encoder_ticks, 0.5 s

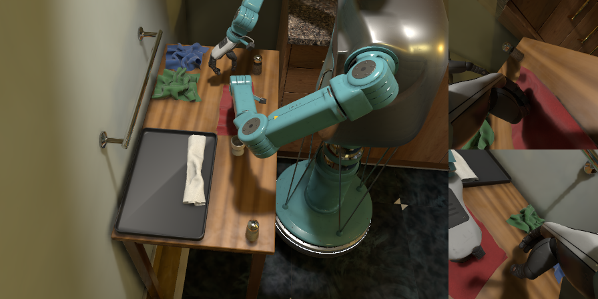R joints 98 37 -125 107 47 -47 79, 477 -160 81, -17 -5 -98, 95 25 -18, 40, tips 15 19 125, 21 75 126, 4 74 126. L joints 61 16 -92 87 54 -40 -12, 414 -62 13, 14 1 -99, -8 100 0, 0, tips 17 -44 120, 21 -56 122, 4 -62 123. Torso joints 304. Base. Camera 283 951 1107, 10 -58 -81, -98 -18 0
3162,2468,626,3266,2583,1513,2943,40,15,19,125,21,75,126,4,74,126,2739,2230,1004,3039,2663,1598,1912,0,17,-44,120,21,-56,122,4,-62,123,304,0,0,2048

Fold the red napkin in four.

3162,2468,626,3266,2583,1513,2943,41,15,19,125,21,75,126,4,75,126,2739,2230,1004,3039,2662,1597,1912,0,17,-48,120,21,-53,122,4,-58,124,304,0,0,2048
